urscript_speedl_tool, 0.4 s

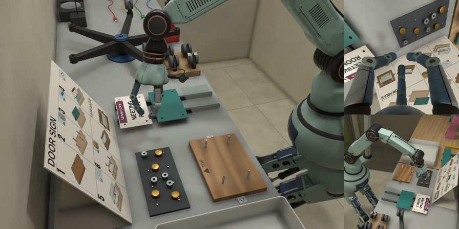R -62 579 716, -11 95 -31, -55 -31 -77, 25, tips 0 -21 147, 18 11 146, -18 10 147. Base. Camera 724, 1 64 77, 100 -1 0

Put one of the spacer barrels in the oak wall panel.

speedl(in_tool([0.016, 0.071, 0.126, 0.64, 0.02, -1.05]), a=5)
rq_move(209)
set_thumb([0.000, 0.000, 0.000])
set_index([0.000, 0.000, 0.000])
set_middle([0.000, 0.000, 0.000])
set_base([0.000, 0.000, 0.000])
